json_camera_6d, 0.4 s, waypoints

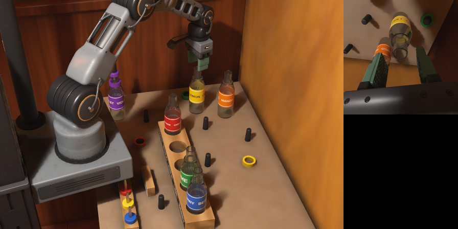R 93 -183 1762, 0 78 63, -51 -54 67, 50. Base. Camera 1178, 0 -78 -63
{"arm": {"position": [0.093, -0.183, 1.762], "rotation": [-0.858, 0.324, -0.399, -0.514, -0.538, 0.668], "gripper": 0.050}, "base": [0.000, 0.000, 0.000]}

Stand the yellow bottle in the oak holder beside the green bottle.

{"arm": {"position": [0.093, -0.157, 1.782], "rotation": [-0.858, 0.325, -0.398, -0.514, -0.538, 0.668], "gripper": 0.050}, "base": [0.000, 0.000, 0.000]}
